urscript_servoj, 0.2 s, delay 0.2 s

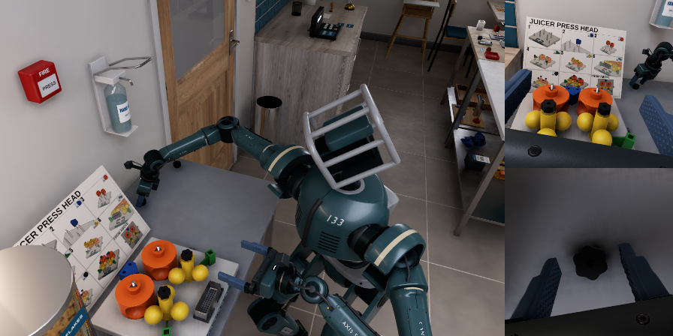R joints 76 88 -88 83 -102 61 35, 427 -632 35, 28 -23 -93, -58 -82 3, 60. L joints 76 54 -70 138 35 -27 -130, 400 -3 301, 48 -87 -7, -87 -48 -7, 110. Torso joints 321. Base. Camera 741 500 1078, -47 -63 -62, -82 57 4
servoj([1.3250, 1.5422, -1.5301, 1.4549, -1.7870, 1.0672, 0.6043]) # right
rq_move(116) # right
servoj([1.3247, 0.9364, -1.2209, 2.4118, 0.6178, -0.4742, -2.2751]) # left
rq_move(0) # left
set_torso([0.321])
set_base([0.000, 0.000, 0.0000])

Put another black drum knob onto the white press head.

servoj([1.2903, 1.5293, -1.5499, 1.4436, -1.7892, 1.0134, 0.6176]) # right
